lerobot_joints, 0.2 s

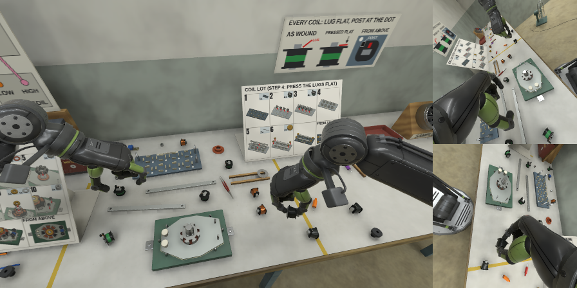R joints 74 49 -70 120 86 -85 -6, 374 -152 946, -9 -34 -94, 24 91 -35, 10, tips 15 30 124, 15 64 125, 7 45 63, -10 42 56, -22 41 51. L joints 31 65 -11 123 100 -87 -25, 360 255 1005, -1 0 -100, -36 93 0, 37, tips 15 -11 114, 15 -83 115, 6 -43 74, -10 -40 66, -21 -39 60. Torso joints 406. Base. Head 6 41. Camera 106 9 1383, 75 7 -66, 10 -100 0
{"right_j1.pos": 73.7, "right_j2.pos": 48.7, "right_j3.pos": -70.1, "right_j4.pos": 120.1, "right_j5.pos": 86.0, "right_j6.pos": -85.3, "right_j7.pos": -6.4, "right_grip.pos": 10, "right_thumb_x.pos": 15.4, "right_thumb_y.pos": 29.5, "right_thumb_z.pos": 123.7, "right_index_x.pos": 15.1, "right_index_y.pos": 64.1, "right_index_z.pos": 124.9, "right_middle_x.pos": 6.8, "right_middle_y.pos": 44.6, "right_middle_z.pos": 62.6, "right_ring_x.pos": -10.0, "right_ring_y.pos": 41.9, "right_ring_z.pos": 56.3, "right_little_x.pos": -21.6, "right_little_y.pos": 41.5, "right_little_z.pos": 50.9, "left_j1.pos": 31.3, "left_j2.pos": 65.5, "left_j3.pos": -11.1, "left_j4.pos": 122.6, "left_j5.pos": 100.2, "left_j6.pos": -86.7, "left_j7.pos": -24.9, "left_grip.pos": 39, "left_thumb_x.pos": 15.2, "left_thumb_y.pos": -10.8, "left_thumb_z.pos": 114.3, "left_index_x.pos": 15.4, "left_index_y.pos": -82.9, "left_index_z.pos": 114.8, "left_middle_x.pos": 6.1, "left_middle_y.pos": -43.4, "left_middle_z.pos": 74.1, "left_ring_x.pos": -9.6, "left_ring_y.pos": -40.1, "left_ring_z.pos": 65.9, "left_little_x.pos": -21.3, "left_little_y.pos": -38.6, "left_little_z.pos": 59.8, "t1.pos": 405.7, "forward.pos": 0.0, "left.pos": 0.0, "turn_left.pos": 0.0, "pan.pos": 5.6, "tilt.pos": 41.2}

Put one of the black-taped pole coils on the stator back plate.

{"right_j1.pos": 73.7, "right_j2.pos": 41.4, "right_j3.pos": -70.8, "right_j4.pos": 121.5, "right_j5.pos": 83.7, "right_j6.pos": -84.6, "right_j7.pos": -2.0, "right_grip.pos": 0, "right_thumb_x.pos": 16.3, "right_thumb_y.pos": 39.4, "right_thumb_z.pos": 120.9, "right_index_x.pos": 16.5, "right_index_y.pos": 54.2, "right_index_z.pos": 122.0, "right_middle_x.pos": 6.8, "right_middle_y.pos": 44.6, "right_middle_z.pos": 62.5, "right_ring_x.pos": -10.3, "right_ring_y.pos": 41.7, "right_ring_z.pos": 56.3, "right_little_x.pos": -21.1, "right_little_y.pos": 41.0, "right_little_z.pos": 51.2, "left_j1.pos": 31.2, "left_j2.pos": 65.5, "left_j3.pos": -11.0, "left_j4.pos": 122.6, "left_j5.pos": 100.2, "left_j6.pos": -86.7, "left_j7.pos": -24.9, "left_grip.pos": 39, "left_thumb_x.pos": 15.2, "left_thumb_y.pos": -10.7, "left_thumb_z.pos": 114.3, "left_index_x.pos": 15.4, "left_index_y.pos": -82.6, "left_index_z.pos": 114.8, "left_middle_x.pos": 6.1, "left_middle_y.pos": -43.6, "left_middle_z.pos": 73.8, "left_ring_x.pos": -9.6, "left_ring_y.pos": -40.1, "left_ring_z.pos": 65.9, "left_little_x.pos": -21.1, "left_little_y.pos": -38.6, "left_little_z.pos": 59.9, "t1.pos": 405.7, "forward.pos": 0.1, "left.pos": 0.1, "turn_left.pos": 0.0, "pan.pos": 5.8, "tilt.pos": 41.2}
